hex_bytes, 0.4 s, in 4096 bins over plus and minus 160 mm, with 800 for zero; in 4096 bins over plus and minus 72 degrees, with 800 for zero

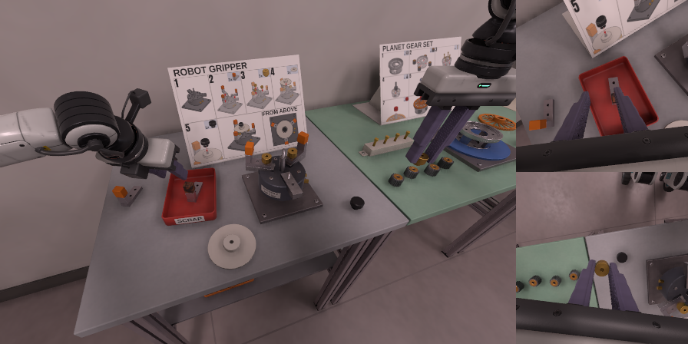R 334 278 348, -1 100 0, -100 -1 -1, 24. L -211 371 392, 6 86 51, 99 0 -12, 44. Head -1 43. Camera 475, 0 68 73, 100 0 0

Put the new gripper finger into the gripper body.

800800800800800800FFB77231E7317F080381EA81800800
